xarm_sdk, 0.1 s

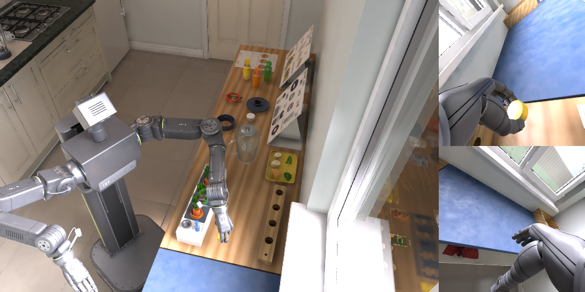R 468 -361 1111, 0 0 -100, 100 0 0, 81, tips 13 -10 103, 18 89 104, 3 90 105, -11 90 102, -24 88 86. L 616 143 963, 0 0 -100, -89 46 0, 32, tips 13 -18 104, 20 -63 106, 5 -62 105, -8 -34 48, -18 -34 43. Base. Camera 1168 -435 2306, -49 50 -71, 72 69 0
right.set_servo_cartesian([467.9, -361.4, 1111.2, -179.9, -0.1, 90.0])
right.set_gripper_position(850)
right.move_thumb(12.6, -10.4, 103.3)
right.move_index(17.7, 89.0, 104.3)
right.move_middle(3.3, 89.6, 105.3)
right.move_ring(-10.5, 89.9, 102.2)
right.move_little(-23.7, 87.8, 85.8)
left.set_servo_cartesian([616.2, 143.5, 963.1, -179.9, 0.4, -117.4])
left.set_gripper_position(334)
left.move_thumb(12.8, -18.4, 104.3)
left.move_index(19.8, -63.0, 105.6)
left.move_middle(5.3, -62.4, 105.1)
left.move_ring(-8.0, -34.0, 48.4)
left.move_little(-17.9, -33.6, 43.4)
base.move(0.0, 0.0, 0.0)

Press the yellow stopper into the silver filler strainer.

right.set_servo_cartesian([468.3, -361.8, 1111.5, -179.9, 0.0, 90.0])
left.set_servo_cartesian([602.7, 88.8, 996.7, -180.0, 0.4, -113.1])
left.set_gripper_position(181)
left.move_thumb(13.5, -32.5, 101.2)
left.move_index(18.8, -54.6, 104.2)
left.move_middle(5.3, -56.0, 103.7)
left.move_ring(-8.1, -34.0, 48.4)
left.move_little(-17.7, -34.0, 43.0)
base.move(-0.1, 0.1, 0.0)
